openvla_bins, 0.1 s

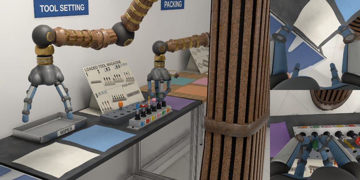R 134 47 2082, 0 97 24, -98 4 -17, 9, tips 0 -14 178, 13 0 179, 0 15 179, -16 0 178. L -331 78 1419, 0 97 24, 55 -20 81, 195, tips 0 110 179, 110 0 179, 0 -110 179, -110 0 179. Base. Camera 648, 0 -97 -24

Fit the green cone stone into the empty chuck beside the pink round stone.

128 130 129 128 128 128 0 128 128 128 128 128 128 128 128 128 128 128 128 128 128 128 128 128 128 255 128 128 128 128 128 128 128 128 128 128 128 128 128 128 128
